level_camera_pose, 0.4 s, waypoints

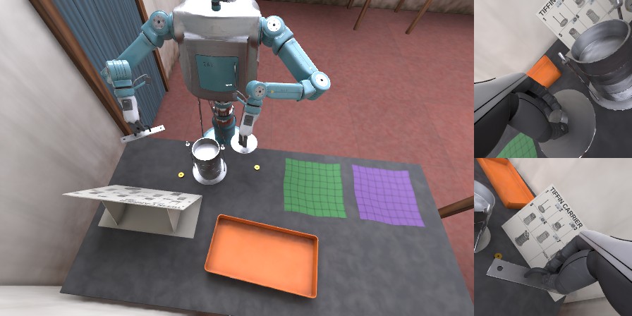R -376 694 550, -1 100 -1, 16 0 -99, 0, tips 15 38 124, 22 48 125, 4 47 124. L 42 773 553, -1 100 0, 23 0 97, 21, tips 15 -26 125, 21 -63 126, 4 -62 125. Base. Camera 965, 1 86 51, 100 -2 0
R406674388499600499516500401000t500500500i500500500m500500500 L510693388499600500523500597021t500500500i500500500m500500500 B500500500

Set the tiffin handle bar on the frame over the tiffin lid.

R407657398499600500526500403000t503511497i499493497m500497499 L492685403499600501533500594007t501490497i499508497m500503499
